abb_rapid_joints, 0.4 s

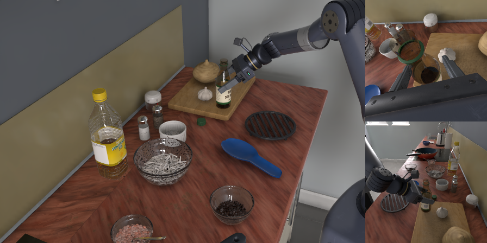R joints 22 53 64 61 59 79, 699 -76 111, 54 59 -60, 74 -68 -1, 73. Torso joints 532. Camera -86 838 757, 61 -56 -55, -70 -71 -5
MoveAbsJ [21.8,52.5,63.9,61.0,58.9,79.4], vmax, fine, tool0;
g_MoveTo 73.5;
Set_torso [531.9];

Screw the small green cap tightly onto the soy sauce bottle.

MoveAbsJ [21.8,52.5,63.9,61.0,58.9,79.3], vmax, fine, tool0;
Set_torso [577.2];
